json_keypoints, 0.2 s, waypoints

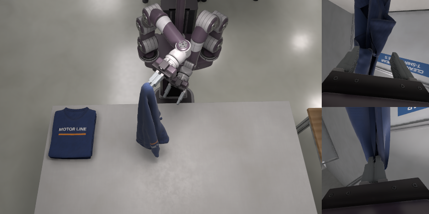R 541 -165 777, 75 -65 -10, 65 76 -3, 5. L 406 -59 395, 82 -48 -32, 51 86 1, 75. Base. Camera 1091 -118 1732, -43 0 -90, 1 100 -1
{"right": {"points": [450.6, -86.4, 788.1, 532.8, -173.9, 777.0, 548.8, -155.4, 776.3]}, "left": {"points": [308.1, -1.6, 434.1, 430.2, -18.5, 396.0, 381.7, -99.9, 394.6]}, "base": [0.0, 0.0, 0.000]}

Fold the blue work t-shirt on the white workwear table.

{"right": {"points": [450.1, -85.9, 788.3, 532.7, -173.1, 777.5, 547.9, -155.5, 776.8]}, "left": {"points": [315.8, -30.8, 434.6, 440.1, -42.5, 403.9, 397.9, -124.6, 402.7]}}
